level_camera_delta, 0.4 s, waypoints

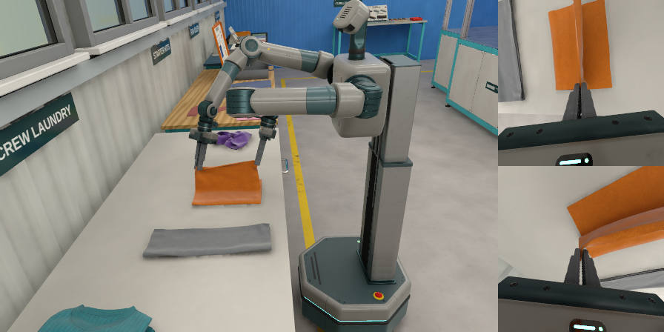R -273 706 1398, -25 93 -29, 82 4 -58, 6. L -8 699 1398, -30 93 -21, -2 21 98, 3. Base. Camera 1632, -3 46 89, 100 6 0

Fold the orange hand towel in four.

R501542521494499500501 L502548526489496502497 B500500500
